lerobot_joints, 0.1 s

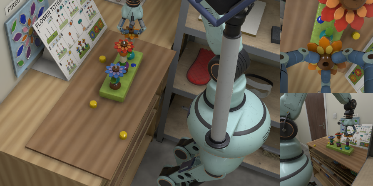R joints 13 17 107 2 49 -14, 437 -103 198, -1 0 -100, 100 -2 -1, 25, tips 0 -22 132, 17 9 132, -18 9 131. Torso joints 279. Base. Camera -184 1170 1378, 26 -62 -74, -88 -47 8
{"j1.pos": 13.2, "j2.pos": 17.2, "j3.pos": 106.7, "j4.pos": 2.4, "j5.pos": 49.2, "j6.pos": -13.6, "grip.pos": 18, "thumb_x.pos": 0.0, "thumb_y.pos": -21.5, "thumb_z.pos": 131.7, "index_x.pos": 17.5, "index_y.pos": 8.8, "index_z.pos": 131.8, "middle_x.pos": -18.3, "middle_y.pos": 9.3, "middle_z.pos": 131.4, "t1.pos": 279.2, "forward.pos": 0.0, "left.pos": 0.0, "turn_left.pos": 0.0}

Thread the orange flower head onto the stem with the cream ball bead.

{"j1.pos": 13.2, "j2.pos": 18.9, "j3.pos": 107.6, "j4.pos": 2.5, "j5.pos": 46.6, "j6.pos": -13.7, "grip.pos": 8, "thumb_x.pos": 0.0, "thumb_y.pos": -18.5, "thumb_z.pos": 129.4, "index_x.pos": 11.0, "index_y.pos": 5.5, "index_z.pos": 128.2, "middle_x.pos": -12.2, "middle_y.pos": 5.8, "middle_z.pos": 127.7, "t1.pos": 279.2, "forward.pos": 0.0, "left.pos": 0.0, "turn_left.pos": 0.0}
